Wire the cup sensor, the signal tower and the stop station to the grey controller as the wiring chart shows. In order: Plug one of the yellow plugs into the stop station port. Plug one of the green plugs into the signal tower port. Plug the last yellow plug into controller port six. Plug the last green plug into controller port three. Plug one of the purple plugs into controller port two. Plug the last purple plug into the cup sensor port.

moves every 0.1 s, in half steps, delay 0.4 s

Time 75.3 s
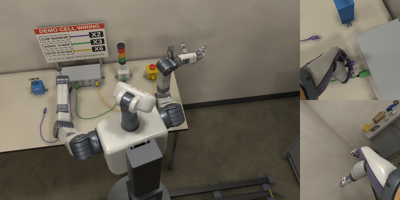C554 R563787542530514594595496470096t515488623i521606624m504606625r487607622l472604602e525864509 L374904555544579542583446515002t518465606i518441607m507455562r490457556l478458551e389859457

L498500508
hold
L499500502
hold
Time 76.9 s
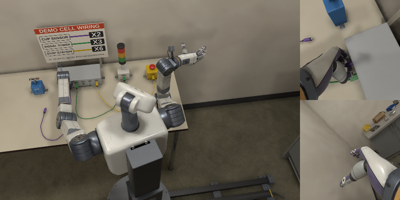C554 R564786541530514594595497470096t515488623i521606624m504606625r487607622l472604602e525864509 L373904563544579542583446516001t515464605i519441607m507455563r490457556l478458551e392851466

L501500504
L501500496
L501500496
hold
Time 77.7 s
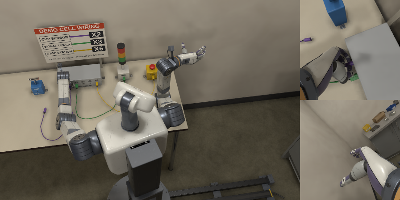C554 R563787542530514594595496470096t515488623i521606624m504606625r487607622l472604602e525864509 L374904562544579542583446515001t516464605i520441608m507455563r490457556l478458551e391853464

Lt502489494i500513492
L499500502t501496498i500504498
L499502502t500501500i502499500
Lt500503501i501497500
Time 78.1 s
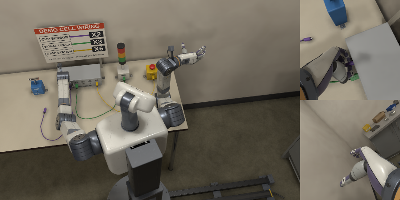C554 R563787542530514594595496470096t515488623i521606624m504606625r487607622l472604602e525864509 L374904562545579543582445515001t516464605i520440608m507455563r490457556l478458551e391853463

L500498500t500505501i500495500
L502486492t500511500i499489500m500501505r500502504l500502503
L501472482499500502500t501509501i497491500m500501506r500501504l500501503
L495462467501502504500t501507501i497495500m500500506r500502507l501502506
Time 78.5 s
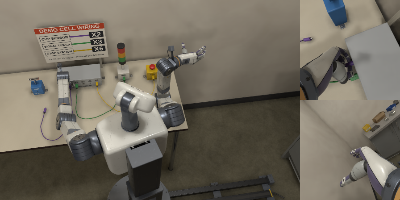C554 R563786542530514594595497470096t515488623i521606624m504606625r487607622l472604602e525864509 L374904562545579543582445515004t516466605i521439608m507455563r490457556l478458551e391853464

L488456457502504509500m500500506l500501503
L476450441502506513500t500501500m500500505r500500503l500500503e457522443
L467444428502506520500r500500502l500500502e447520432
L457448422501508523500m500500502r500500502
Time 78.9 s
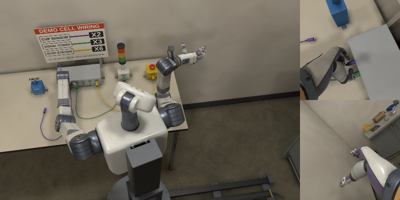C554 R563787542530514594595496470096t515488623i521606624m504606625r487607622l472604602e525864509 L374899559543579543583447515019t516476607i518429608m507456569r490459560l478460555e389856460

L450460424502510528500
L438478429503512532500r500500502l500500501
L432496434504512535500
L432518436504512535500
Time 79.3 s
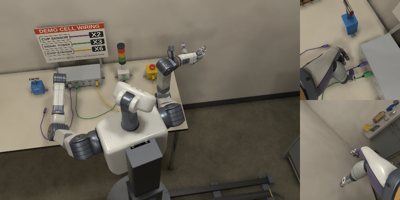C554 R563787542530514594595496470096t515488623i521606624m504606625r487607622l472604602e525864509 L367888545534584543590458510020t516477607i517429608m507456574r490459564l478460558e379860447

L439538438505512533500l501501501e469508409
L449554441504510528500e476508411
L459558448504508522500e486506423
L472550460504506516500
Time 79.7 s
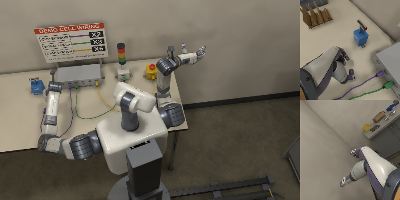C554 R563787542530514594595496470096t515488623i521606624m504606625r487607622l472604602e525864509 L352887531517589543598481502020t516477607i517429608m507456574r490459566l478460559e370862430

L481534473501502511500
L491518487500500506500
L497506497
hold
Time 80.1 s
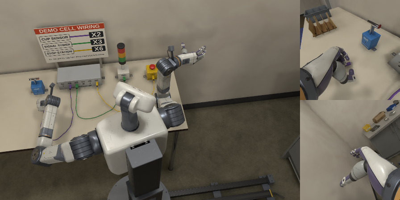C554 R563786542530514594595496470096t515488623i521606624m504606625r487607622l472604602e525864509 L343898521505589545600497495020t516477607i517429608m507456574r490459566l479461560e367863414

hold
hold
L491512502t501498499i500502499r500500499
L483526501t501495498i501505498m500500498r500500498l500499498
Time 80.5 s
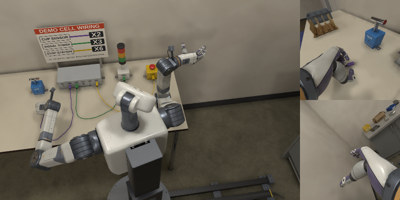C554 R563787542530514594595496470096t515488623i521606624m504606625r487607622l472604602e525864509 L342900519502589545600500495020t516477607i517429608m507456574r490459566l479461560e367864412

L477536501t500498499i500502499m499500500r500500499l500500499
L475540501t500495499i500505499m500500498r500500498l500500498
L481536501t500501501i500501501m500500501r500500501l500500501
L492530500t500497500i500504500m500500498r500500499l500500499
L498526499t500503501i499497501m500500502r500500502l500500502
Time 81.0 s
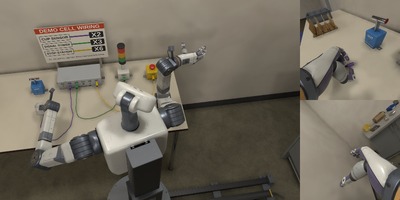C554 R563787542530514594595496470096t515488623i521606624m504606625r487607622l472604602e525864509 L340903519502589545600500495015t517474605i518432606m507456573r490459565l479461559e367865413

L500524500m500500501l500500501
L500514500
Lt500501500
L500502500m500500501
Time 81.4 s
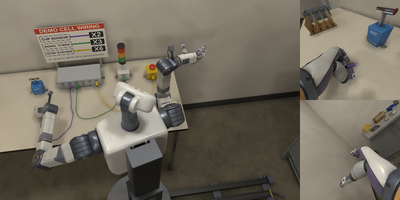C554 R563787542530514594595496470096t515488623i521606624m504606625r487607622l472604602e525864509 L336910520503589545600500495012t517472606i518435607m506456572r490460565l479461558e369866413

hold
hold
hold
L500504500t501496500i501505500
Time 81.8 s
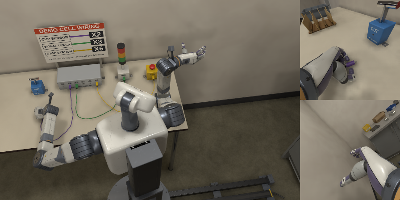C554 R563787542530514594595497470096t515488623i521606624m504606625r487607622l472604602e525864509 L336913519502589545600500495016t517475606i517431607m506456574r490460566l479461560e369866413

hold
hold
Lt500498500i500505500
hold
